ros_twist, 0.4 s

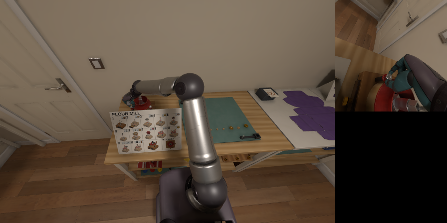R 602 372 158, 12 -5 -99, 37 93 0, 6, tips 15 32 125, 15 62 126, 6 45 65, -10 42 57, -22 41 52. Base. Camera 20 149 758, 65 -5 -76, -8 -100 0

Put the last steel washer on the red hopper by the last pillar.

twist: {linear: {x: 0.001, y: 0.001, z: -0.013}, angular: {x: 0.00, y: 0.00, z: 0.00}}
gripper: {position: 0.000}
thumb: {thumb_x: 0.000, thumb_y: 0.000, thumb_z: 0.000}
index: {index_x: 0.000, index_y: 0.000, index_z: 0.000}
middle: {middle_x: 0.000, middle_y: 0.000, middle_z: 0.000}
ring: {ring_x: 0.000, ring_y: 0.000, ring_z: 0.000}
little: {little_x: 0.000, little_y: 0.000, little_z: 0.000}
cmd_vel: {linear: {x: 0.000, y: 0.000}, angular: {z: 0.000}}
